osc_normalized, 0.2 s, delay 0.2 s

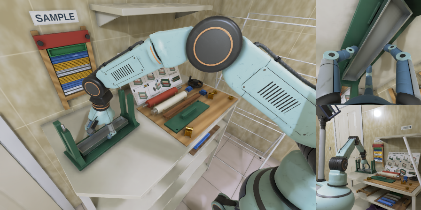R 574 308 43, 17 5 -98, 97 19 17, 70, tips 0 -36 146, 39 27 151, -38 24 150. Base. Camera 102 450 524, 57 -56 -60, -68 -73 3

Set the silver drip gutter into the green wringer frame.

[-0.004, -0.006, -0.013, 0.027, 0.004, 0.001, 0.22, 0.000, 0.000, 0.000, 0.000, 0.000, 0.000, 0.000, 0.000, 0.000, 0.000, 0.000, 0.000]
